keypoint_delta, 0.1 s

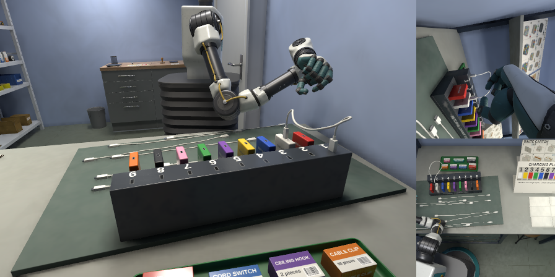R 271 150 664, -51 64 -57, 45 -37 -81, 8, tips 17 31 107, 18 63 108, 6 43 74, -10 40 66, -22 39 60. Base. Camera 347, -1 39 92, 100 2 0

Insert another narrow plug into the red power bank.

R489527502526529518528526509t500500500i500500501m500500500r500500500l500500500 B500500500
